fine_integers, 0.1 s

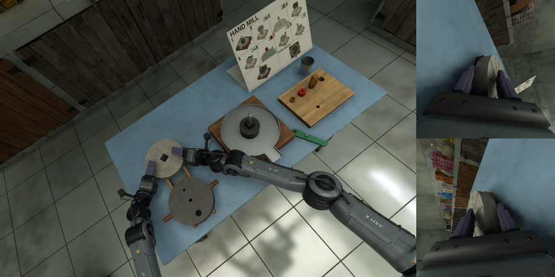R 845 50 48, 83 44 -34, -6 -54 -84, 51. L 862 195 49, 78 -55 -29, -7 -54 84, 50. Base. Camera 419 20 867, 42 -11 -90, -58 -79 -18
84524,4958,4848,-19647,6240,-10074,5065,86217,19452,4876,19389,4431,9874,5001,0,0,0

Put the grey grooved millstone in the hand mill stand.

84597,4967,5274,-19906,6323,-10088,4111,86227,19326,5347,19591,4349,9948,4031,7,0,-1
